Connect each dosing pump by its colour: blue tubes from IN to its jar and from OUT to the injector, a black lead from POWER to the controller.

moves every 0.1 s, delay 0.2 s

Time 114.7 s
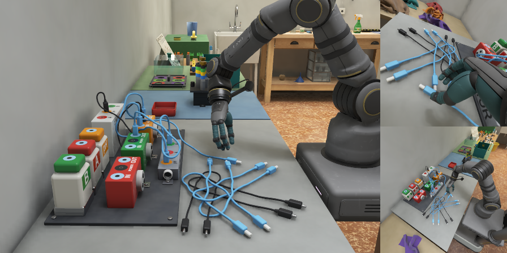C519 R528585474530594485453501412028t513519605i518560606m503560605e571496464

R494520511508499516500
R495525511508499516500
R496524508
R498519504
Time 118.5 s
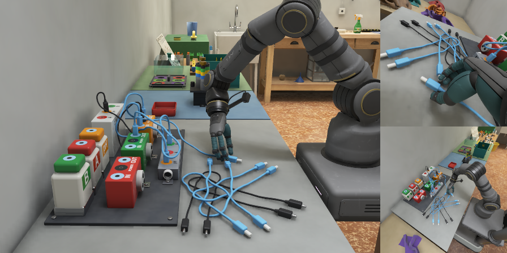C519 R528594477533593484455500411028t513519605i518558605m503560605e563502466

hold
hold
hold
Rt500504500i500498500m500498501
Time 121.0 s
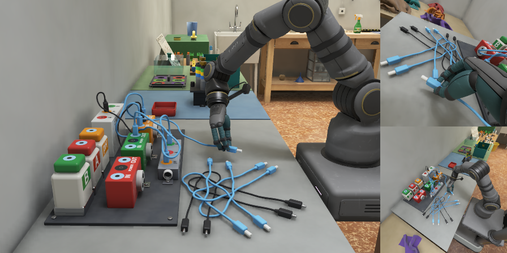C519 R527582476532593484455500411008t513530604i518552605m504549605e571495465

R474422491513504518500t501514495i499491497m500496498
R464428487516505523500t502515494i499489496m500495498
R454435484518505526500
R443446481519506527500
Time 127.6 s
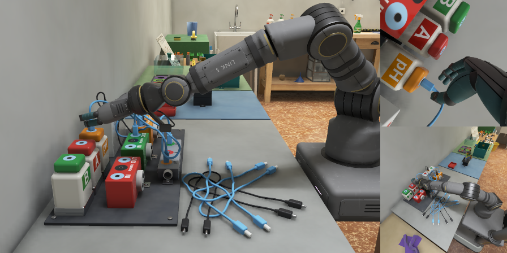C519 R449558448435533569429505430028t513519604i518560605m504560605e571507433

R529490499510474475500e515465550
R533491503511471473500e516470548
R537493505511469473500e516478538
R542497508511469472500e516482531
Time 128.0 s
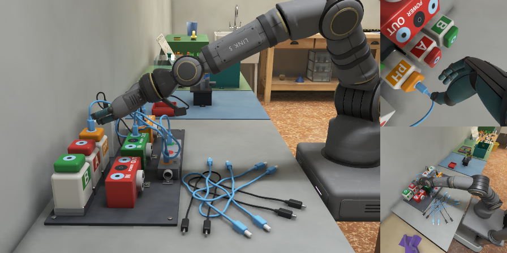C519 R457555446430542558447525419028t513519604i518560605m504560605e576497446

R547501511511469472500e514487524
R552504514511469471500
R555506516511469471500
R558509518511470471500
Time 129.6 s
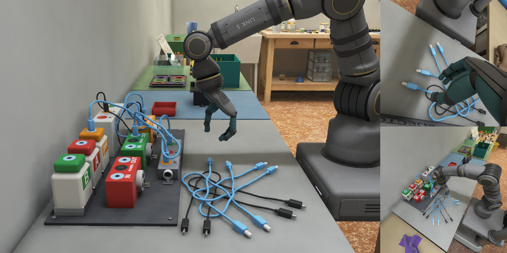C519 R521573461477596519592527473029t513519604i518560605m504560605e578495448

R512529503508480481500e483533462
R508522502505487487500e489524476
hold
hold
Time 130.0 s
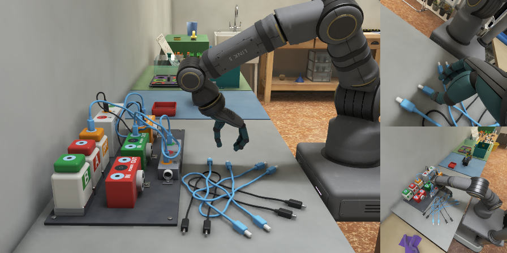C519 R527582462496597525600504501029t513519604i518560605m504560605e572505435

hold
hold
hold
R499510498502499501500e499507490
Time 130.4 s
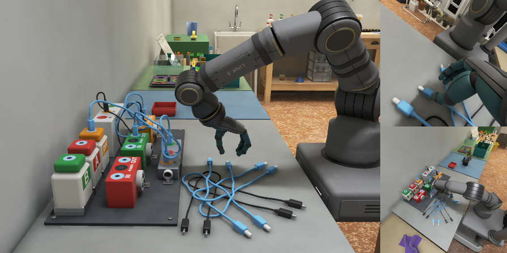C519 R528584462499596526600500505029t513519604i518560605m504560605e572506434

R499519496504497501500e499515482
R500524495e498521477
R500524497503498500500e498523478
R500519499e498520483
R500515500e498515488
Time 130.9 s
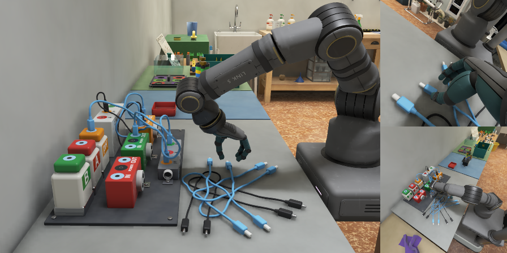C519 R528590461498596529600500507029t513519604i518560605m504560605e571511428

Re499510492
hold
hold
hold
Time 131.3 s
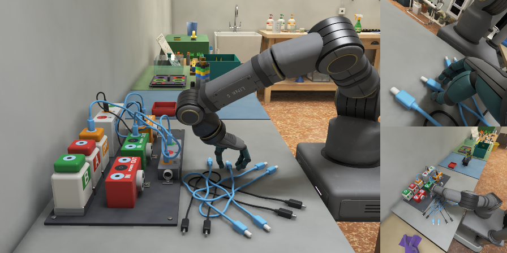C519 R528594461498595530600500507029t513519604i518560605m504560605e570516425

hold
Rt500506500i500495500m500496500
hold
Ri500495500m500496500
Rt500504500i500494500m500496500
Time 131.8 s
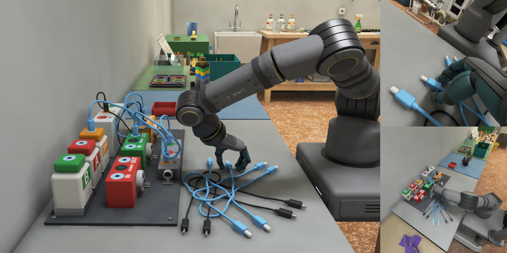C519 R528594461498595530600500507022t513522605i518557605m504557605e570516425

Rt500504500i500494500m500496500
Rt500504500i500494500m500496500
Rt500504500i500494500m500496500
Rt500499500i500499500m500496501
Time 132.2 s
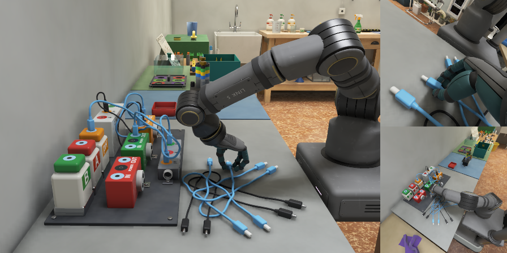C519 R528594461498595530600500507013t513526605i518551606m504553605e570516425

Rm500496500
Ri500500499m500495500
Rm500494500
hold
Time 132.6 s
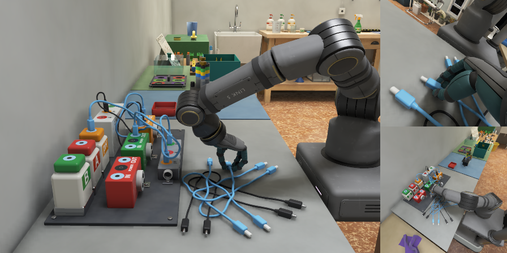C519 R528594461498595530600500507011t513525605i518551606m504548605e570516425

Rt500502500i500499500
Rt500508498i500495499m500500499
Rt501514496i499492498m500498498
Rt501518494i499489496m500495497
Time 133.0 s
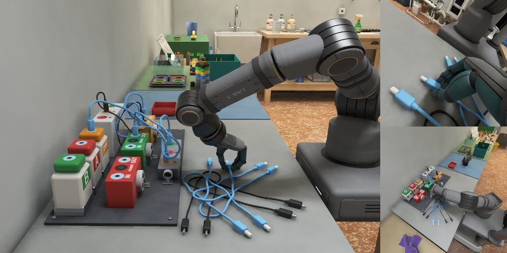C519 R528594461498595530600500507009t513525605i518550605m504545606e570516425

R499494501t501515496i499491497m500495498
R499484501t501511496i500492497m500496498e506498497
R499467501e510493497
R498450500t501512496
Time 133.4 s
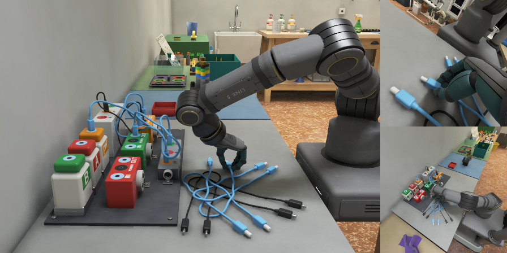C519 R528593461498595530600500507007t512527605i518549605m503546605e571515425

R496437499496501501500t501512497
R493431499489502503500t501513496
R490434500480504505500t502515496i499491497m501495498
R487442501471506508500t502516495
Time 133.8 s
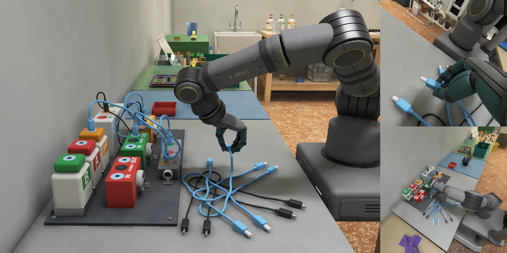C519 R527576460497596527600502507007t512527604i518548605m503546605e575509427

R484452501464508511500t502517495i499490497
R481460499461510514500i499490496m500494497
R478466497461513516500i499489496
R474472495462515518500
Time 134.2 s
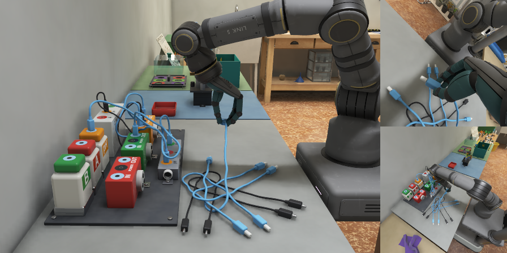C519 R522560459487599494599512497007t512528605i518549606m504546606e576500439

R470478493463517520500
R467483490465519521500
R464489488467521522500
R460493486469524522500
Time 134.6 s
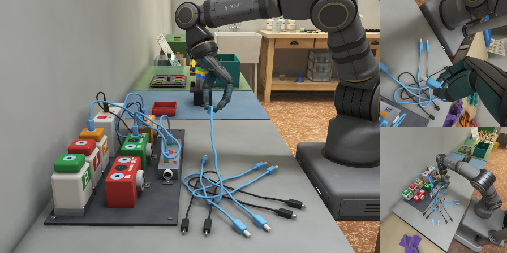C519 R513552455465585461593526473007t512528605i519548606m503546606e576496448

R458497484470527522500
R456501482472530521500
R454504480474532520500
R453508479477534518500
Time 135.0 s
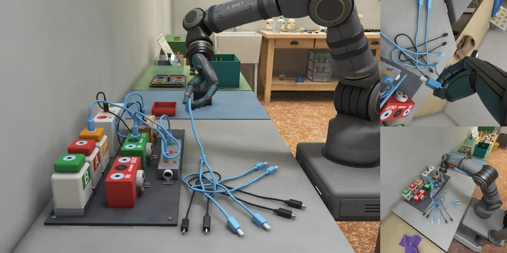C519 R499550450436559450574531441007t512528605i519548605m503547606e577494453

R453511479479537516500
R454514479481539513500
R457516480482540510500
R461519481484540506500e502505481
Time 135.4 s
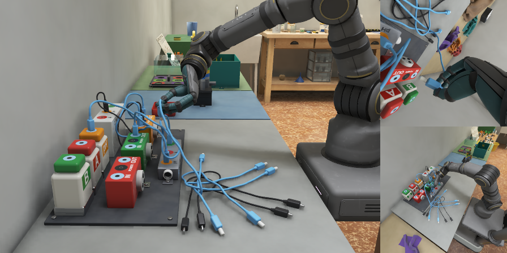C519 R483551443412534468541524412007t511528605i519548605m503547606e578493452

R465521483485541502500
R471524484486541497500
R477527487487537494500
R485530490489529493500
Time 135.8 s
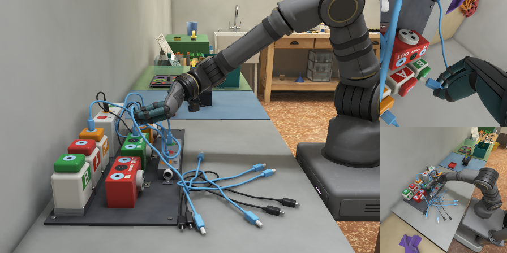C519 R471556439404526502500509400007t511527605i519548605m503547606e578495446

R491527493492520494500
R496519496
R498510498t502513496i499493497m500494498
hold
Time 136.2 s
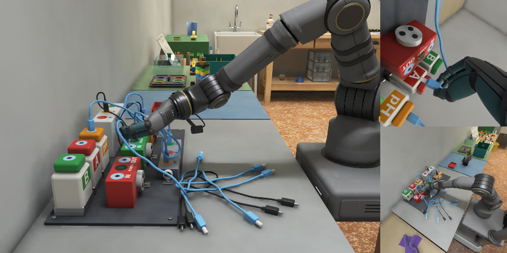C519 R467564437409533524474500403007t511527605i519548605m503546606e577498440

hold
hold
hold
R499502501497500504500
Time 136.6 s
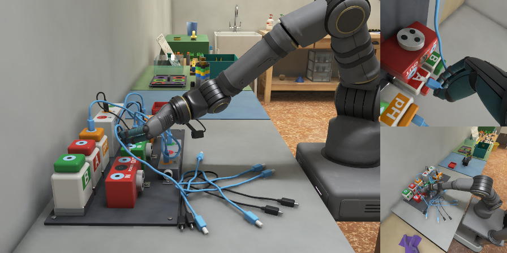C519 R467565437409534525473500404007t511527605i518548605m503546606e577499439

R499506502494500508500
R498509502492500511500
R498509502492500512500
R498509502494500509500
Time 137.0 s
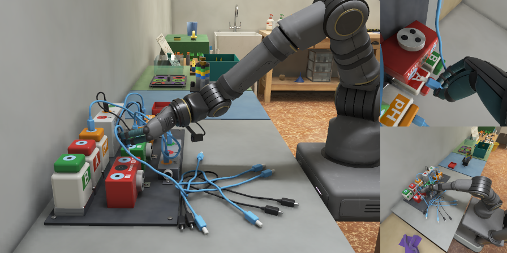C519 R467566437408530524473494404007t511527605i518548605m503546606e575501438

R499509502
R499510502
R500511501499500501500
R500509500
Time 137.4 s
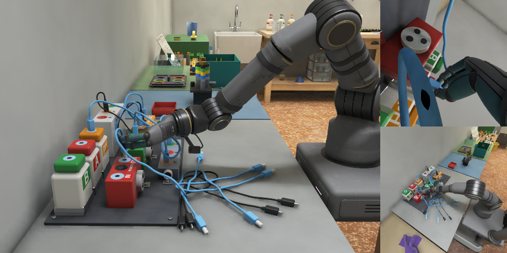C519 R466569437406524523474487404007t511527605i518548605m503546606e571505436

R501506501
Rt504514496i499491497
Rt504515495m501493497
Rt505517494i499489496m501492496
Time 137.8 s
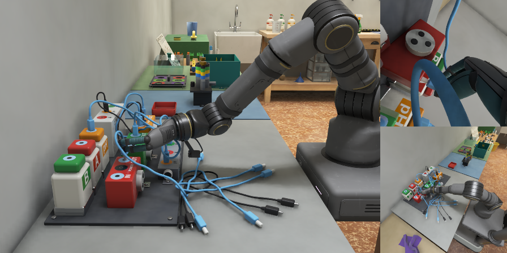C519 R466570437405523522474486404007t509528605i518548605m503547606e570506435

hold
hold
R500497501
R499491501
R498490501
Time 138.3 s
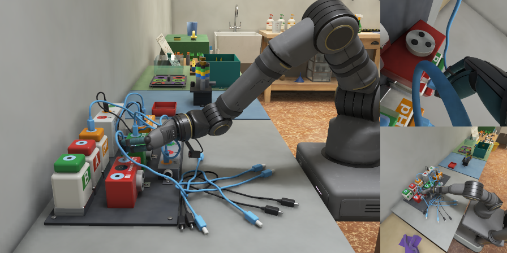C519 R466570437405523522474486404007t509528604i518548605m503547606e570506435

R497492501t504515496i499491497m500493497
R498498501t503512496i499492497m500494497
R498503501
R499508501t503513496
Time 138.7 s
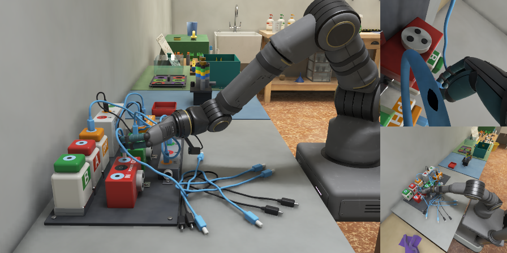C519 R466568437405524522474486404007t510527605i519548605m503546606e571505436

R499510500e495508493
R500508501
R501505501
Rt504515496i499492497m501494497
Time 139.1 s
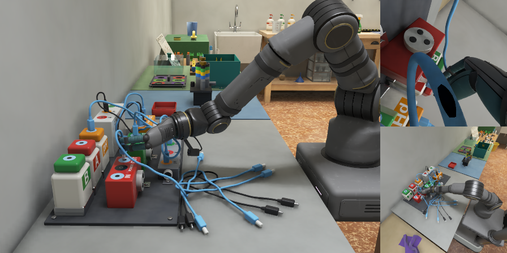C519 R466570437405523522474486404007t510527605i518547605m503546606e570506435

Rt504516495i499491497m501493497
Rt505518494i499490496
hold
hold
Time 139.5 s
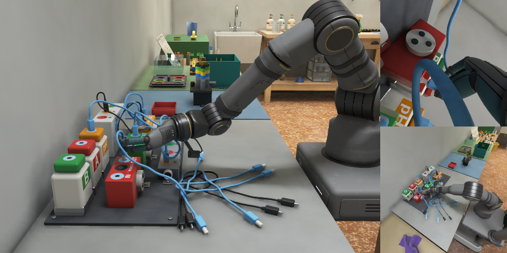C519 R466570437405523522474486404007t509528604i518548605m503546606e570507434

R499497502
R499491501
R499490501
R501492500t504515496i499491497
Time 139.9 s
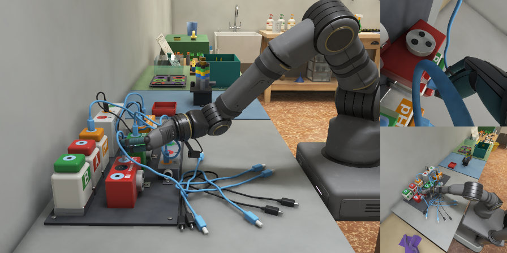C519 R466570437405523522474486404007t510528604i518548605m503546606e571506435

R501498500t504513496i499492497m501494497
R501503501
R500507501
R499510501
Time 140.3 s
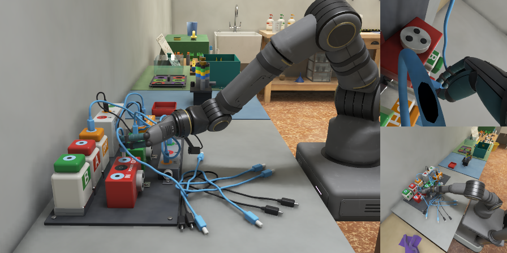C519 R466568437405524522474486404007t510527605i519548605m503546606e572505435

R500508501
R501506501
hold
Rt503515496i499491497
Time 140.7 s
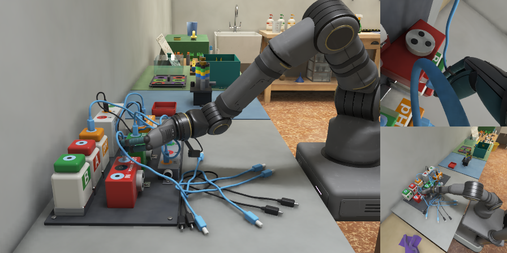C519 R466571437405523522474486404007t510527605i519548605m504546606e570506434

Rt504516495m500493497
Rt504518494i499489496
hold
Rm500492496
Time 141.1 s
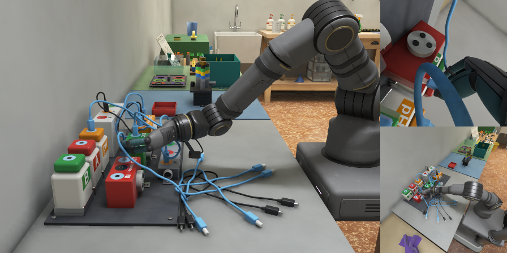C519 R467571437405523522474486404007t510528605i519548606m504546606e570506434

Ri498489496
R499505501
R499509501
R499514502
R499517503
R499518504
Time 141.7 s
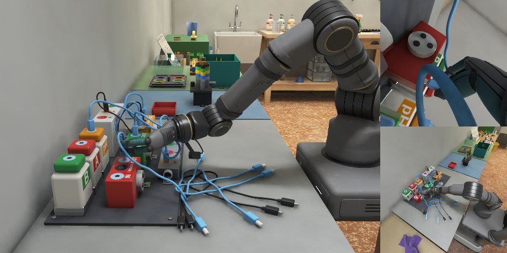C519 R467572437405523522474486404006t509528604i518548606m503546606e570507434

R499520505
R500518505
R501515504
R501504501
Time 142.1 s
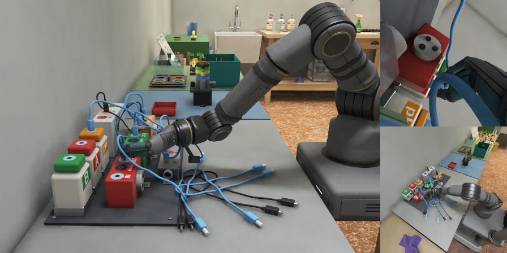C519 R466574437405522522475485404006t507530604i518549606m502548607e568510433

R499496499
R499494499
R499493498
hold
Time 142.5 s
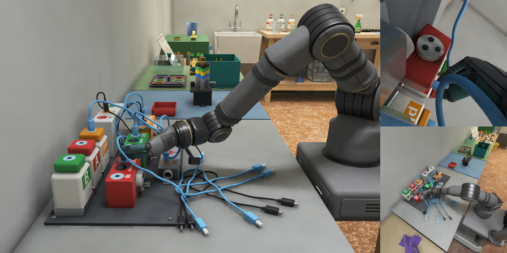C519 R466574437405523522474486404006t508529604i518549606m502548607e569509434

Rt505512497i499491497m501493497
Rt504514496i499490497m501493497
Rt504516495i499490496
Rt503519493i499489495m501492496
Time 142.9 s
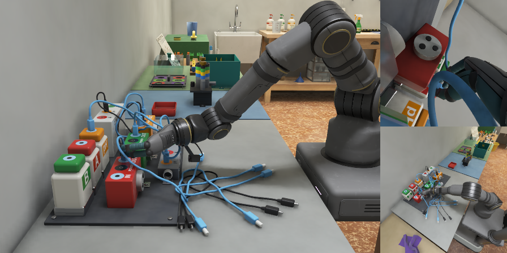C519 R466573437406524522474487404007t511527605i518548606m503546606e569508434

Ri499489495
Rt503519494
hold
Rt503513496i499494497m500497497
Rt502503498i499503499m499505498
Rt501496500i500509500m499511500
Rt501495499i500509500m499511499
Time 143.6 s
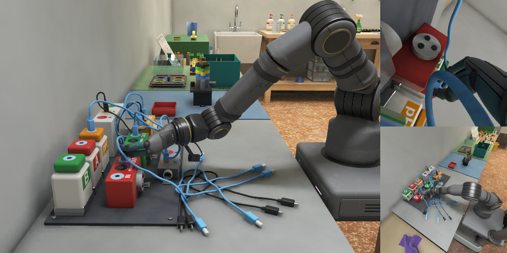C519 R466573437405524522474486404008t512526605i518548605m504546605e569508434

Ri500508500m500510500
Ri500503500m500508500
Rt500499500
Rm500505501
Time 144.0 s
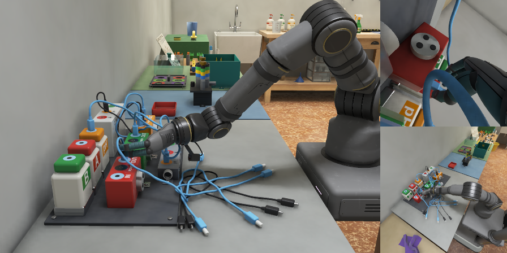C519 R466573437405523522474486404022t513522604i518557605m503556604e569507434

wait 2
R505498499t500497500i500503500m501508501
R512495498
R521490495
R528487493501501500500m500506501
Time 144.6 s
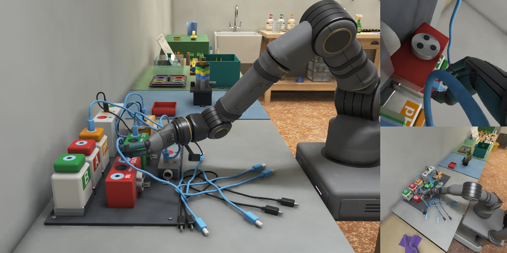C519 R467573437405524522474486404026t513520604i518558605m504560605e570507434

R529484494506503496500
R528483498512506492500m499498500
R525483504516506486500m500495499
R524484509519505481500
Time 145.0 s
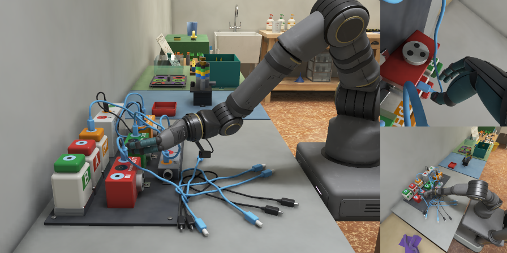C519 R475569435406524525472490405032t513519604i518560605m504566606e579499436

R524487516522503478500m500497500
R523490520526501477500
R522493522527498478500
R519496522525497481500
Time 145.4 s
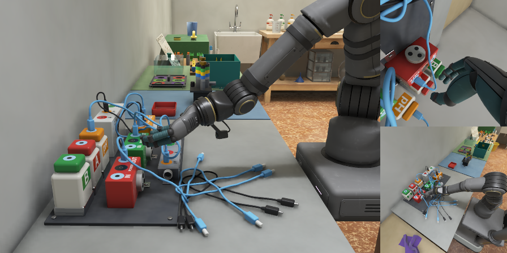C519 R482564437413535535468515406029t513518604i518560605m504561605e591489447

R514497518519497486500
R508497514513498491500
R505498510508499494500e501498521
R504498508507499495500e500499519
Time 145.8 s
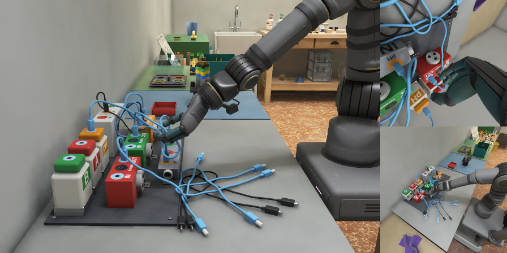C519 R488563444419541542476543413029t513518604i518560605m503560605e595486458

R504498509507498494500e500499517
R506498510509497493500e501499513
R509500512513496489500
R513502516517494485500
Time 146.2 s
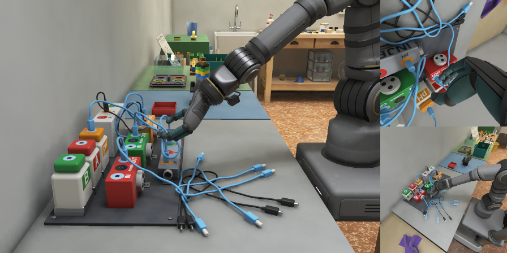C519 R490563447421542545480552417029t513518604i518560605m503560605e595486463

R516504521521491479500
R519506525524489475500
R519507528525488471500
R519509528525487468500
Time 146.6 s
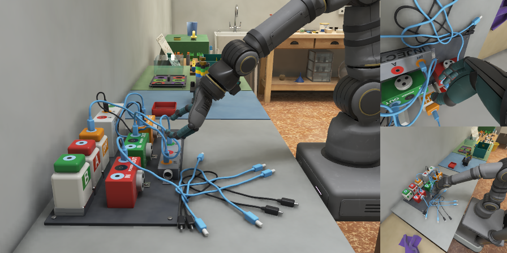C519 R494564452426546548495568427029t513518604i518560605m503560605e595486464

R518510528523487466500
R517511527520487464500
R515513526517487463500
R514514525513488461500
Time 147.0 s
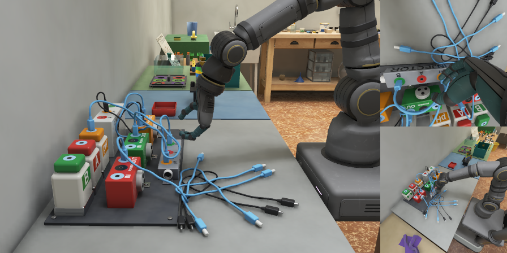C519 R500567460436556552529581449029t513518604i518560605m503560605e588487465

R512515522509488460500
R510516520505488459500
R508516518500489459500
R506517516496490459500
